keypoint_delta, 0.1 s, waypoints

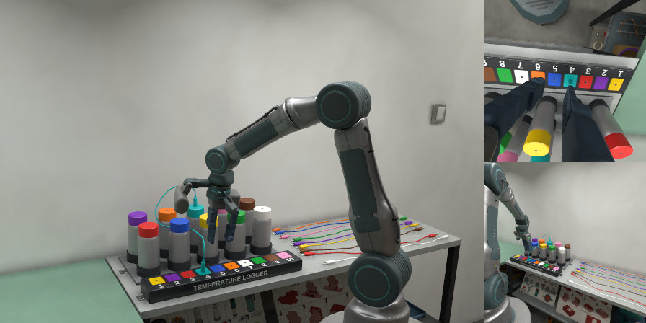R -68 538 1354, -10 99 12, -95 -6 -30, 36. Base. Camera 691, 1 22 98, 100 -3 0

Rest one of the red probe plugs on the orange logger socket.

R527460550515503450501501472 B500500500
